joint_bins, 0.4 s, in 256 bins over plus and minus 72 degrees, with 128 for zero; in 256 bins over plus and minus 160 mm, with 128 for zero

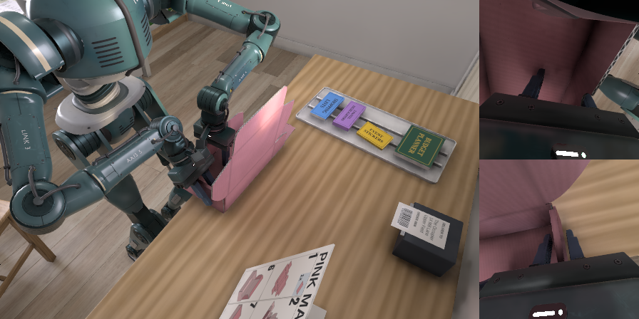R joints 59 38 -89 123 24 -87 90, 433 -114 39, 58 -3 -81, -6 -100 0, 28. L joints 73 20 -98 107 70 -82 -2, 354 21 15, 0 0 -100, -100 2 0, 54. Torso joints 387. Base. Camera 753 -505 744, -34 57 -75, 85 52 0

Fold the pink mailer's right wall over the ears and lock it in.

128 128 129 128 130 127 127 65 129 129 129 130 129 127 129 124 128 128 128 128
